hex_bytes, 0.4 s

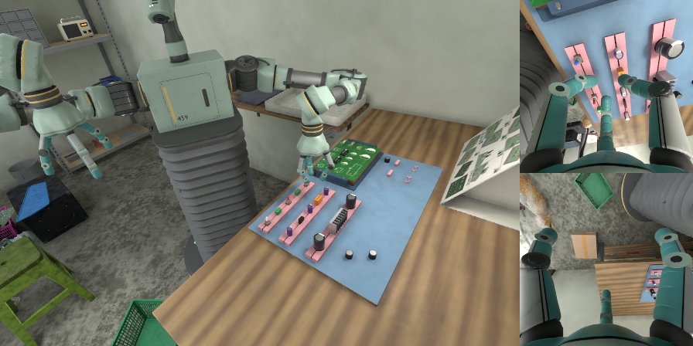R -469 306 531, 0 100 0, 96 0 28, 142, tips 0 -82 147, 71 41 147, -71 41 147. L 111 519 662, 1 100 -8, 92 -4 -39, 35, tips 0 28 147, 21 -12 147, -21 -12 147. Base. Camera 624, -7 59 80, 99 12 0

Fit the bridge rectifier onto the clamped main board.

7FF7F68028008008000008008008008008008008008008003CF7F587F87488DA83D0A8007EB7F37F98027F28038107F9800800800
